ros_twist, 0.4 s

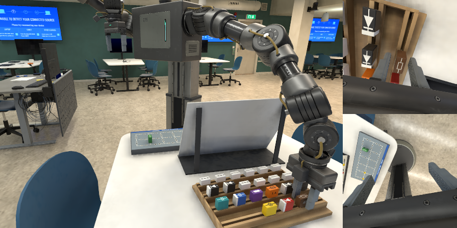R 300 -99 455, 0 0 -100, 0 -100 0, 110. L 319 777 54, 0 0 -100, 54 84 0, 36. Base. Camera 936 812 479, -71 -62 -32, -66 75 0

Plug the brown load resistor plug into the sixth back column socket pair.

right_twist: {linear: {x: 0.000, y: 0.000, z: 0.000}, angular: {x: 0.00, y: 0.00, z: 0.00}}
right_gripper: {position: 0.110}
left_twist: {linear: {x: 0.000, y: 0.001, z: -0.003}, angular: {x: 0.00, y: 0.00, z: 0.00}}
left_gripper: {position: 0.000}
cmd_vel: {linear: {x: 0.000, y: 0.000}, angular: {z: 0.000}}
